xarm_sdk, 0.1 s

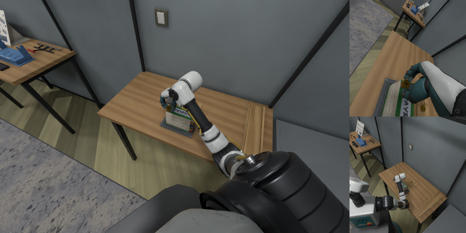R 491 -314 138, -1 -1 -100, 96 28 -1, 28, tips 14 25 124, 24 68 125, 7 68 125, -10 40 64, -21 38 57. Base. Head -34 49. Camera 75 -59 661, 52 -36 -77, -56 -83 1
arm.set_servo_cartesian([491.5, -313.7, 138.1, -179.4, 0.6, 106.1])
arm.set_gripper_position(247)
arm.move_thumb(14.5, 25.3, 124.3)
arm.move_index(23.6, 68.2, 125.2)
arm.move_middle(6.5, 68.1, 125.4)
arm.move_ring(-9.7, 39.7, 63.9)
arm.move_little(-21.1, 38.3, 57.1)
base.move(0.0, 0.0, 0.0)
head.move(-34.3, 48.6)

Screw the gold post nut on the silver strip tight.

arm.set_servo_cartesian([492.7, -314.1, 138.3, -179.4, 0.0, 134.5])
arm.set_gripper_position(236)
arm.move_thumb(15.0, 27.7, 124.3)
arm.move_index(23.7, 66.6, 125.2)
arm.move_middle(6.6, 65.5, 125.4)
arm.move_ring(-9.7, 39.6, 65.4)
arm.move_little(-21.1, 38.9, 58.7)
base.move(0.0, 0.1, 0.0)
head.move(-34.2, 48.6)
